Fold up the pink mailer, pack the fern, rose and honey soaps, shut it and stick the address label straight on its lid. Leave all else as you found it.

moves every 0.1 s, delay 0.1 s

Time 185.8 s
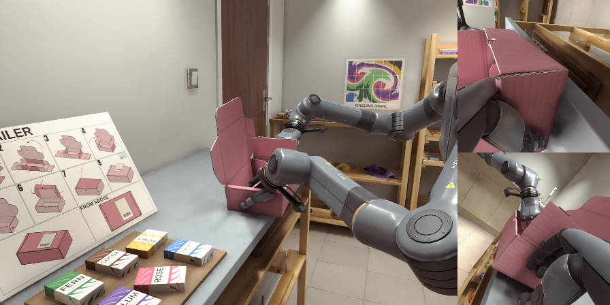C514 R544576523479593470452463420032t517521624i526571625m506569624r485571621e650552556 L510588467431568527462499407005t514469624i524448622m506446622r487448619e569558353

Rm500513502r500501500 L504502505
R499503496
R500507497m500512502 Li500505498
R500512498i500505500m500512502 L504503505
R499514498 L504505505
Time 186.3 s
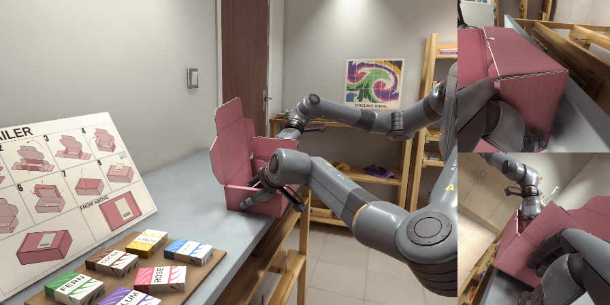C514 R545578524480593471452464420034t517522624i526574625m506571625r485572621e651552556 L510588468431567526463498407006t514470624i524449621m506446622r487448619e570558353

R500513498t500497500i501507500m500515501r500502500 L504506504
R503511504498497500500t500496500i501508500m500516501r500504500 L503507503
R505510512495495501500t500497500i501506500r500502500 L503508503
R508508519493494501500t500495500i500504500m500516500r500505500
R511505524492494502500i500499500m500511499 Li499507497r500501500
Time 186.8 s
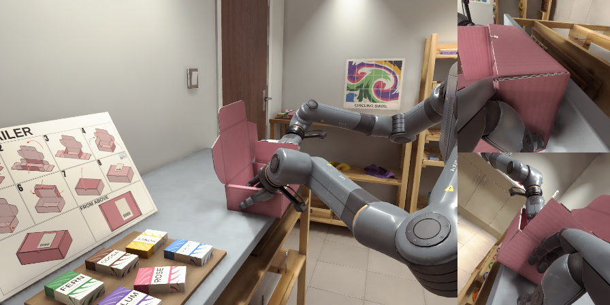C514 R548583529480590463458457420049t517518624i527581625m506586626r485576621e651554555 L511589469431567527463499407004t513468623i524448622m506446622r487446620e570559354

R514501524491497504500i500498500m500506499 Lt506477492m500501500
R516498522489499505500m500500499 Lr500503499
R516498521488500505500m500497499 L501507499
R515498519489500504500m500493500
R509499512494500503500m500491500
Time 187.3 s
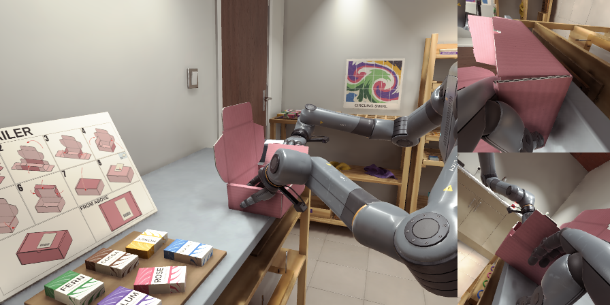C514 R555582539473580446464440428052t517515624i527579625m506589624r485579621e656557553 L511589469431567527462499407004t513467623i524448621m506446622r487446620e569559354

R502500504498500501500m500492500
R499500500m500495500
hold
hold
Lt507478493i499508497m500502499
R500500500
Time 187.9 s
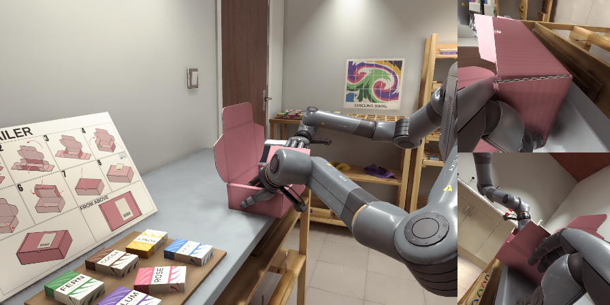C514 R557581541472577443466437430048t517515624i527579625m506579624r485579621e656558553 L511589469431567527462499407004t513467623i524448622m506446622r487446620e569559354

R501499500
hold
hold
hold
R498491494499505500500 L501508499t508476491i499509496r500504498
R497482487499509500500 L501509499t508475491
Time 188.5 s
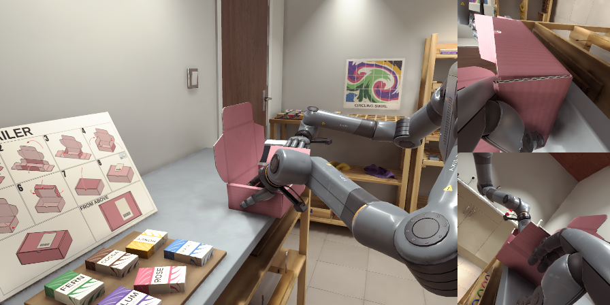C514 R557579540470577444464436432048t517515624i527579625m506579624r485579621e658558553 L511589469431567527462499407004t513468624i524448622m506446622r487446620e570559354

R495480483499507500500e515498502 Lm500502499
R491482482e504497502
R487486481e496498501
R485488480
R484491480
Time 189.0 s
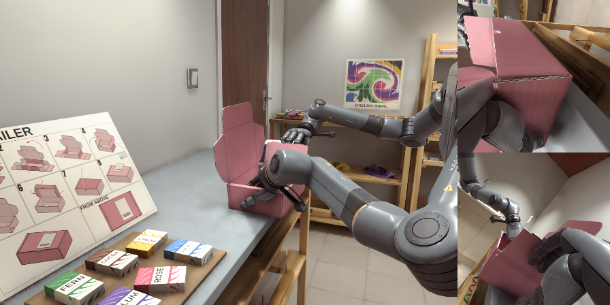C514 R552571531467577445459436435047t517515624i527579625m506579624r485579621e659557554 L511589469431567527462499407004t513467624i524448622m506446622r487446620e569559354

R484494480
R485498479
R486500479
R491501486
Lt509475491i499510495
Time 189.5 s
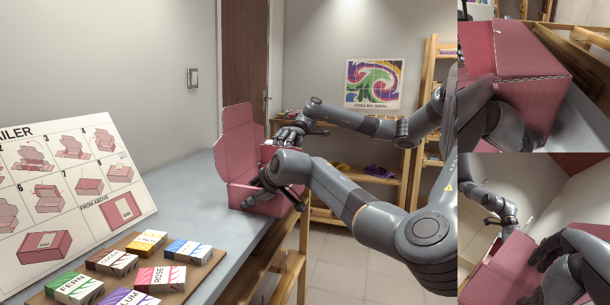C514 R545568520467577445460436435046t517515624i526576624m506579624r485579621e654558553 L511589469431567527462499407004t513467624i524448622m506446622r487446620e569559354

hold
R499502500i500504501
R499503499i500505501
R496506494i501506501
R493510488
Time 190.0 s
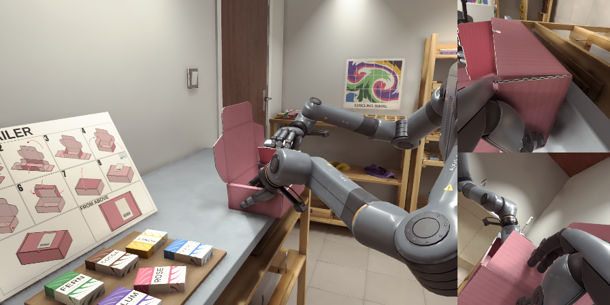C514 R545569520467577445460436435046t517515624i526577625m506579624r485579621e654559552 L511589469431567527462499407004t514468624i524448621m506446622r487446620e569559354

R492511485i501506500
R493511485501501500500
R495510490505501497500e497495504
R497507497510500494500i500499500
R497505499512500493500i500497500
